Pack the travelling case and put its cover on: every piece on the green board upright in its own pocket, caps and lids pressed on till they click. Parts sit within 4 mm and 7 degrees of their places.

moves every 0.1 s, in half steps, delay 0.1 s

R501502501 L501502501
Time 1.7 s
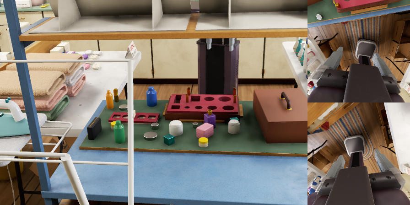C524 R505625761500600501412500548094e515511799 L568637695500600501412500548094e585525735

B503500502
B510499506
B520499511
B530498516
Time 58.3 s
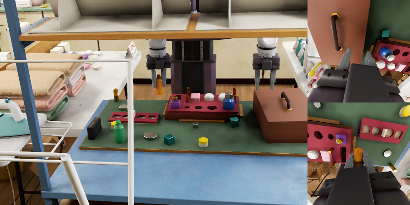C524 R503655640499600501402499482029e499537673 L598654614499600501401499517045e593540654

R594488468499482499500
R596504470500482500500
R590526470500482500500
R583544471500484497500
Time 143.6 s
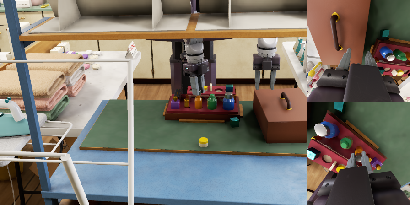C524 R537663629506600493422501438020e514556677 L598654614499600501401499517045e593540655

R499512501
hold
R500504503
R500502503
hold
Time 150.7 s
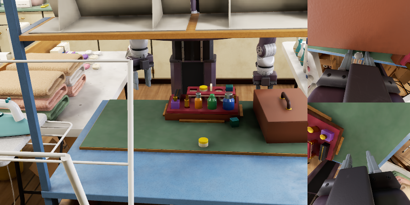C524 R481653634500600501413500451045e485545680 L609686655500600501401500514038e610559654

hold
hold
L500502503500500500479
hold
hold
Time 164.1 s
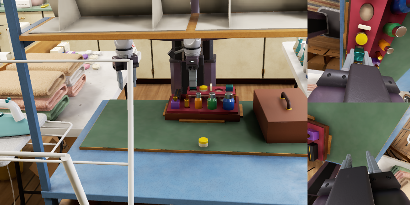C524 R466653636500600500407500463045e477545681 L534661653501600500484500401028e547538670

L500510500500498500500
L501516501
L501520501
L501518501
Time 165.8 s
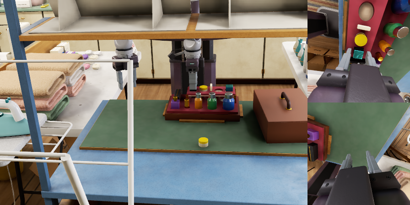C524 R466653636500600500407500463045e477545681 L534661651501600500482500402045e548537670

L503472442493526498500
L502488432492532497500
L502496429490534498500
L502496429490534498500
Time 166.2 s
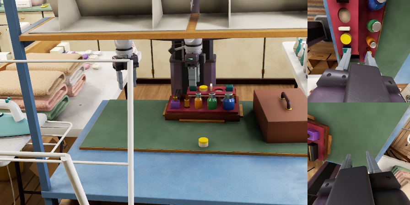C524 R466653636500600500407500463045e477545681 L534656638501600494462495408045e551536667

L502496429490534496500
L500498431490534496500
L502500429490534496500
L503504431489534494500
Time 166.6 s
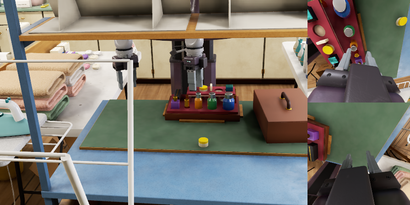C524 R466653636500600500407500463045e477545681 L534655623501599488439491421045e552540662

L502514429489534494500
L502524432489532494500
L500528431489532494500
L502528429489534494500
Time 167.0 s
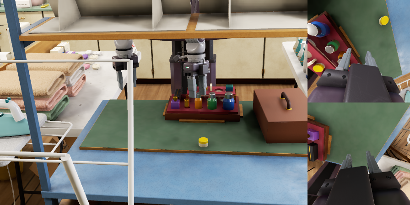C524 R466653636500600500407500463045e477545681 L534658607501598481421489439045e553548656

L502530429489534491500
L500530431489532491500
L502530429489532491500
L503530431489532491500
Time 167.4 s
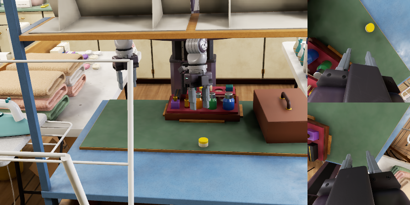C524 R466653636500600500407500463045e477545681 L534664591501596474408491462045e553560650

L500530431489532491500
L500528431489532488500
L502528438490528490500
L500528450492524491500
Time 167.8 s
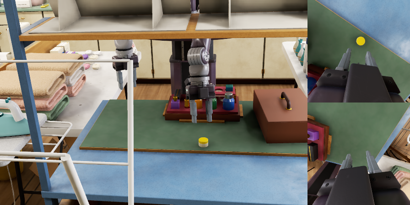C524 R466653636500600500407500463045e477545681 L534670576502594467401497485045e554575646

L499528467493516496500
L500526483494508497500
L499518493
L499506499
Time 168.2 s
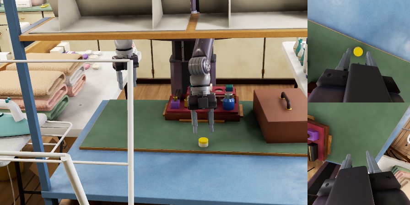C524 R466653636500600500407500463045e477545681 L534676570502593464400500496045e555585645

hold
hold
L501520501
L501538501
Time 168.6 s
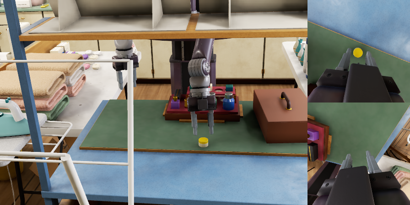C524 R466653636500600500407500463045e477545681 L534676569502593463400500496045e555586645

L501538501
L501526501499502501500
L500514503
L500504503500500500500
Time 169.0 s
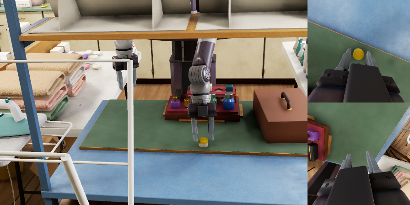C524 R466653636500600500407500463045e477545681 L534683570501593463400500496045e555592645

hold
hold
L501502501500500500482
hold
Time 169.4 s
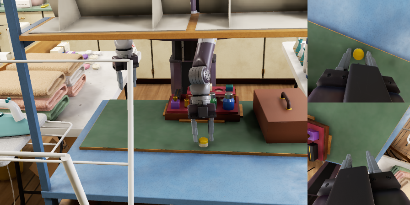C524 R466653636500600500407500463045e477545681 L534683570501593463400500496043e555593645

hold
hold
L500498503500500500493
L501488507500498500504
L505476514500494500500
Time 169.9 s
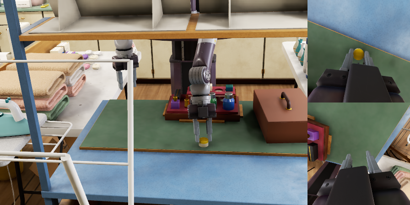C524 R466653636500600500407500463045e477545681 L534683570501593463400500496033e555590645

L513466537501488501500
L518460560504480502500
L525454581504474502500
L530450593506470500500
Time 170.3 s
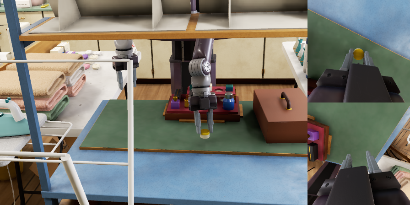C524 R466653636500600500407500463045e477545681 L538675579504593464401499485033e554571647

L530450596506468500500
L532450597506466500500
L533450596504466499500
L533450596503466497500
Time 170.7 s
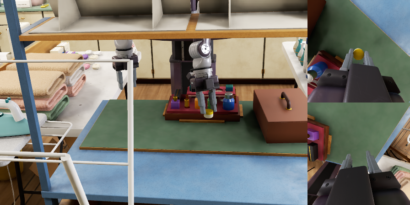C524 R466653636500600500407500463045e477545681 L544664599512594468408499462033e555552657

L532454597503466497500
L533462598501464499500
L536476601501464499500
L534492603500464497500
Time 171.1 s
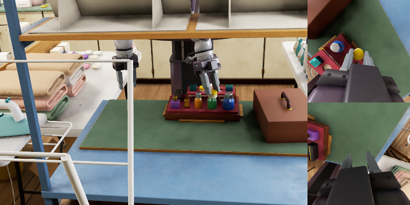C524 R466653636500600500407500463045e477545681 L551654619520594472420499440033e557540669

L534500603500464497500
L534504600499464496500
L530518587499468496500
L522530567500476497500
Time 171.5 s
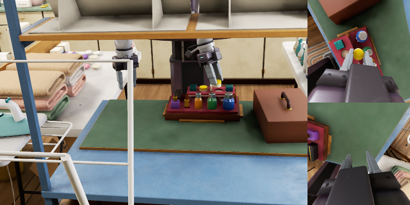C524 R466653636500600500407500463045e477545681 L558654640528593477438499421033e557538679

L515534541500486497500
L507532521500494500500
L503520509500498500500
hold
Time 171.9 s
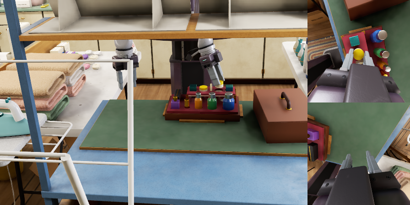C524 R466653636500600500407500463045e477545681 L561660648531593480446500416033e556542680

L501502501
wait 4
L500502500
hold
hold
hold
L500506503
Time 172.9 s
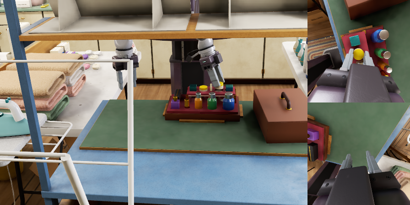C524 R466653636500600500407500463045e477545681 L561661648532593480446500416033e556542679

L498512504
L499516501
L500520500
L501518501
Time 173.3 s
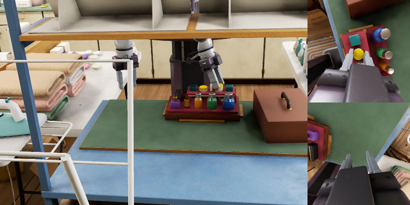C524 R466653636500600500407500463045e477545681 L561664648532593480446500416033e555545679

L501512501
hold
hold
L501502501500498500510
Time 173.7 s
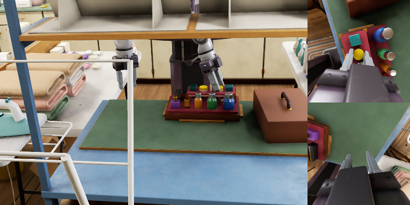C524 R466653636500600500407500463045e477545681 L561665648532593480446500416033e555546678

L500502500500498500508
hold
hold
L501498501
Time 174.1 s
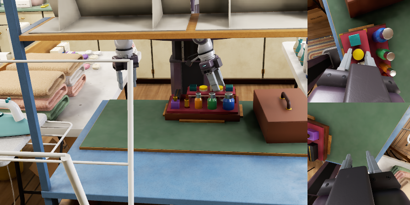C524 R466653636500600500407500463045e477545681 L561665648532593480447500415041e555546678

L503484500500502500500
L509468497501504501500
L526464484507512502500
L545470466511522503500
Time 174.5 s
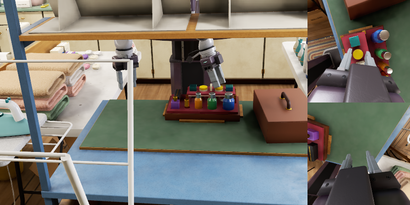C524 R466653636500600500407500463045e477545681 L563659646530593481443502418041e559541678

L556482455514530503500
L565490449515532505500
L566494448515534505500
L566496448515534505500
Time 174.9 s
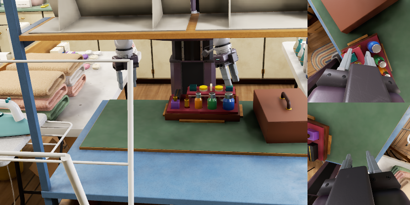C524 R466653636500600500407500463045e477545681 L576656635522596486425507434041e570536669

L565496449513534505500
L566494448511536506500
L566494448511536506500
L566494448511536506500
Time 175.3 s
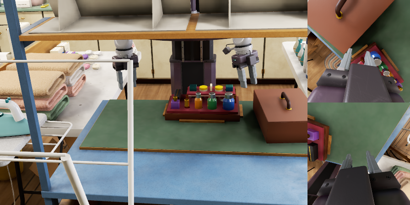C524 R466653636500600500407500463045e477545681 L590655624514599491410509457041e583535658

L566492448511536506500
L565492449510536507500
L565494449508538509500
L563494451507536507500
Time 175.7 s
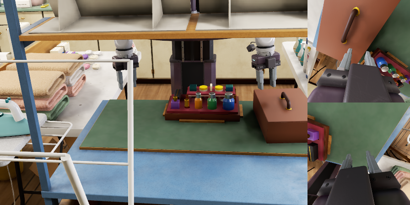C524 R466653636500600500407500463045e477545681 L604653612505600496402505483041e595539654

L558494456506532506500
L548496463506528506500
L533502474504520504500
L523506484501512501500
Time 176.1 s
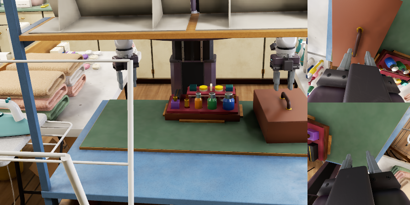C524 R466653636500600500407500463045e477545681 L615652603500600501400500503041e602546651

L511504495499506501500
hold
L499500501
hold
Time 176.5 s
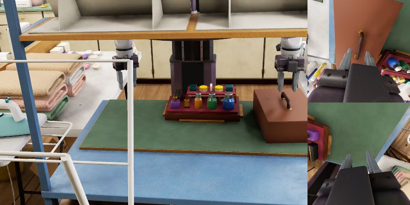C524 R466653636500600500407500463045e477545681 L616652602499600500400499506041e603547651

L499504501501500499484
L499516501
L499528501
L499538501
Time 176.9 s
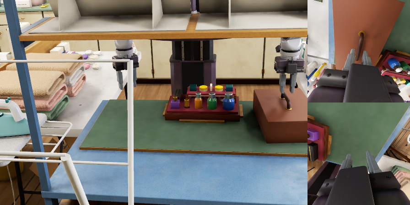C524 R466653636500600500407500463045e477545681 L616655602499600501400499506025e603549650

L499540501
L500534503
L500522503
hold
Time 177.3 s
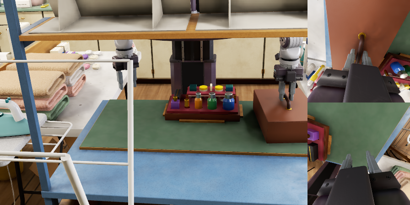C524 R466653636500600500407500463045e477545681 L616662602499600501400499506025e604554648

L499502501
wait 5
L500500503
hold
hold
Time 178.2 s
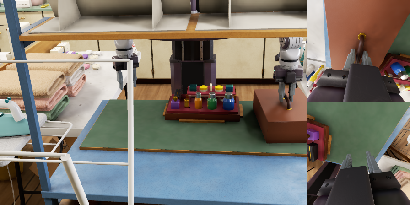C524 R466653636500600500407500463045e477545681 L616662602499600501400499506025e604554648

L500500503500500500475
hold
hold
hold
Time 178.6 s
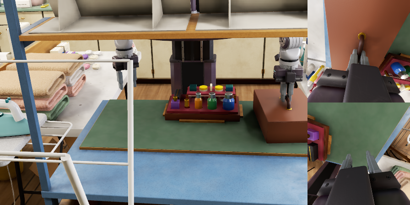C524 R466653636500600500407500463045e477545681 L616662603499600501400499506012e604554648

hold
L499488501
L496474504500498500500
L488450508499494499500
L477430514499488499500
L468416519500482500500
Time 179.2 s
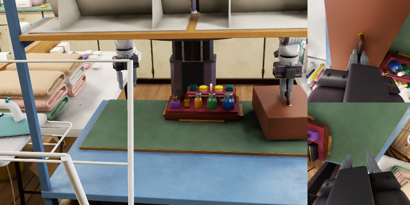C524 R466653636500600500407500463045e477545681 L614655603500600500400500503012e601545651

L461410523501480501500
L455412526500476500500
L451422527500474500500
L445450530500470500500
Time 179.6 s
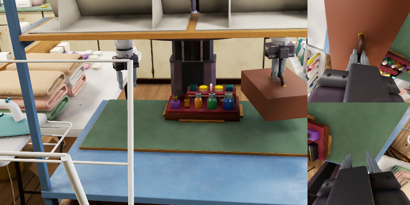C524 R466653636500600500407500463045e477545681 L606637608500600500401500485012e595531660

L440476532501466501500
L437492535501466501500
L437498535500466500500
L437500535500466500500
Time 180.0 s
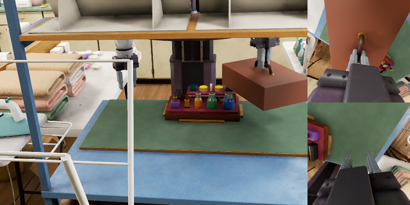C524 R466653636500600500407500463045e477545681 L593632615500600501408501461012e587525664

L437498535500466503500
L437498535500466503500
L437498535501466501500
L437498535500466500500
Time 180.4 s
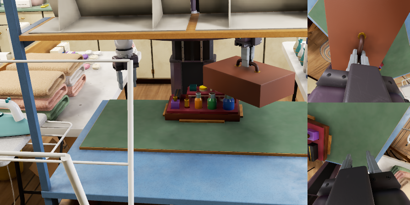C524 R466653636500600500407500463045e477545681 L579632622500600500422500437012e580521668

L438498534500466500500
L438500534501466501500
L437500535501466501500
L437498535499466501500
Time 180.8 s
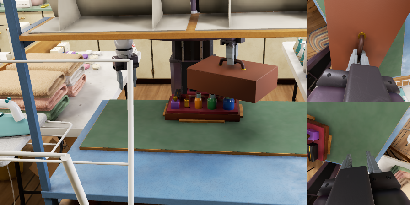C524 R466653636500600500407500463045e477545681 L566632629500600501442501419012e573519672

L438498534499468501500
L438500534501466501500
L438500534501466501500
L445500530501470501500
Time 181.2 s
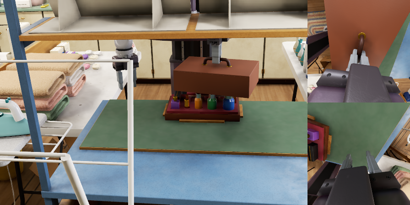C524 R466653636500600500407500463045e477545681 L552632636500600501466501406012e566518676

L454500524499476501500
L467506518499484501500
L478512512501490501500
L490508507
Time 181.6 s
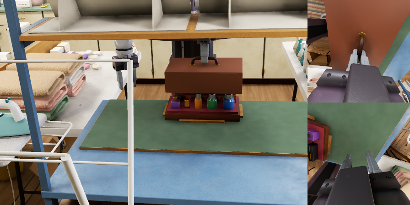C524 R466653636500600500407500463045e477545681 L543633641500600500482500402012e562519677

L497502503500498500500
hold
hold
L501518501499500501500
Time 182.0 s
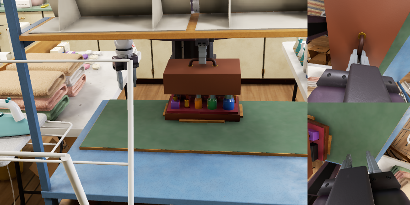C524 R466653636500600500407500463045e477545681 L542633641500600501484501401012e561519677

L500540500
L500560500
L500568500
L503560503
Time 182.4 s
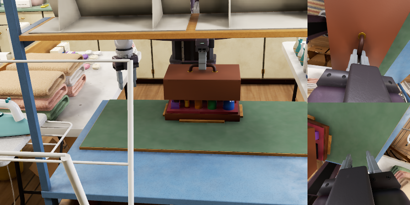C524 R466653636500600500407500463045e477545681 L542643641499600500484500401012e558527670

L501544501
L501532501
L501524504
L500514503
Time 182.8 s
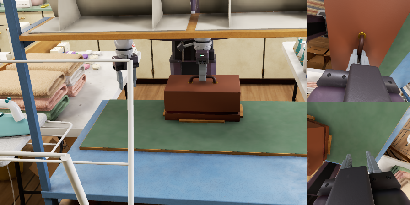C524 R466653636500600500407500463045e477545681 L542653641499600500484500401012e556532665

L500508503
hold
L501500501
L501500501500500503500
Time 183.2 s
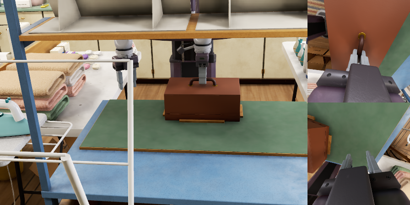C524 R466653636500600500407500463045e477545681 L542655641500600500484500401012e555533665

hold
hold
L500502503500500500527
hold
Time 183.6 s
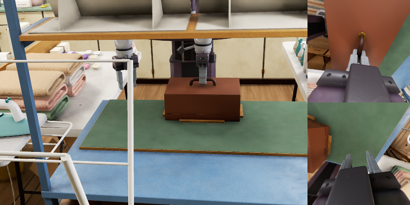C524 R466653636500600500407500463045e477545681 L542655641499600500484500401012e555533665

hold
hold
L501498501
L501486501
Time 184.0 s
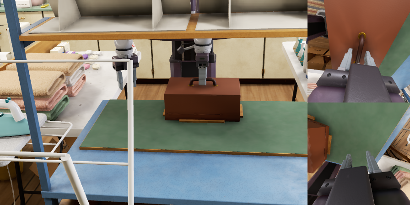C524 R466653636500600500407500463045e477545681 L542655641499600500484500401039e556533665

L504468502
L517450506
L532436511
L549430514
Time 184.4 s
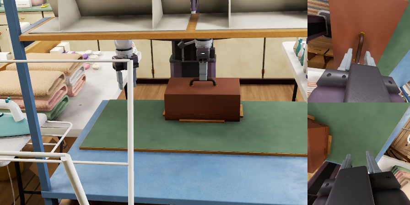C524 R466653636500600500407500463045e477545681 L545646642499600500484500401039e560525671

L560432517
L559440516
L549452514
L535464511
